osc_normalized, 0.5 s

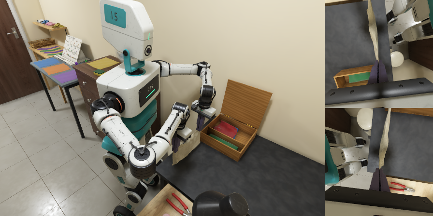R 325 -81 160, -6 1 -100, 95 -29 -6, 2. L 393 131 159, -5 2 -100, -95 30 5, 2. Base. Camera 546 -701 883, -35 74 -58, 90 43 0

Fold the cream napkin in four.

[-0.327, 0.099, -0.055, 0.087, 0.281, 0.000, 1.00, -0.322, 0.102, -0.057, 0.089, 0.282, 0.001, 1.00, 0.000, 0.000, 0.000]
